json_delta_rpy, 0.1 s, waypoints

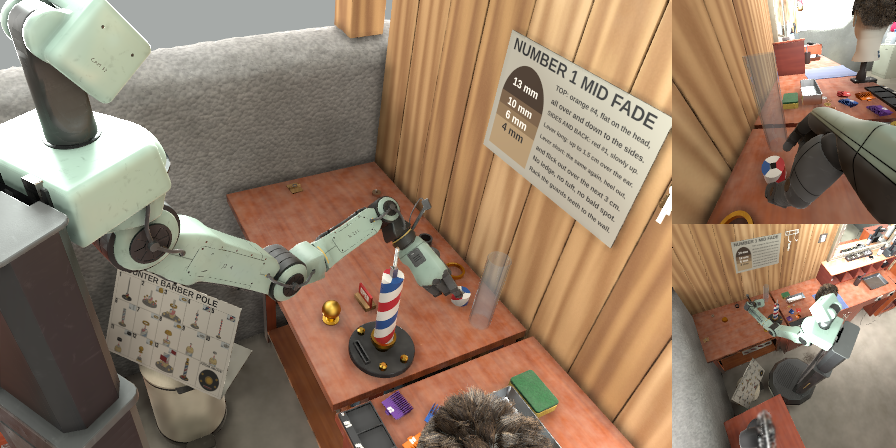R 714 -365 823, 46 -48 -74, -72 -69 0, 38, tips 20 17 149, 19 96 150, 8 52 89, -13 48 79. Base. Camera -323 -575 1836, 68 37 -64, 51 -86 5

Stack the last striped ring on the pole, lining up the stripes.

{"arm": {"position": {"x": -0.1, "y": 0.1, "z": -3.9}, "thumb": {"thumb_x": 0.0, "thumb_y": 0.1, "thumb_z": -0.8}, "index": {"index_x": 0.0, "index_y": 0.2, "index_z": 0.0}, "middle": {"middle_x": -0.1, "middle_y": 0.2, "middle_z": -0.4}, "ring": {"ring_x": 0.0, "ring_y": 0.0, "ring_z": 0.1}}}
